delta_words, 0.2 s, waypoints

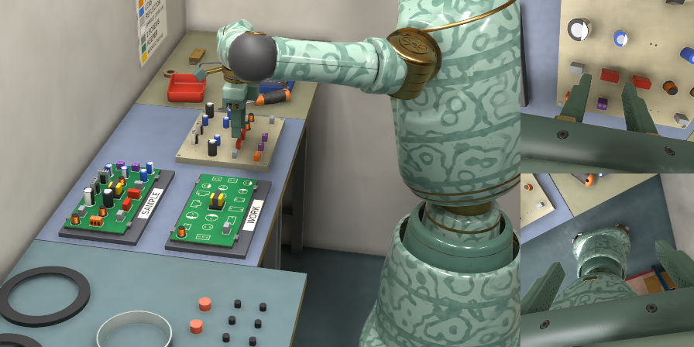R 173 652 2010, 0 100 0, 39 0 92, 110. L -41 900 1738, 0 100 -1, 19 1 98, 38. Base. Camera 953, 0 51 86, 100 -1 0

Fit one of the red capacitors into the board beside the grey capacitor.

R right 0 L down 16 away 4 tipaway 0 B500500500
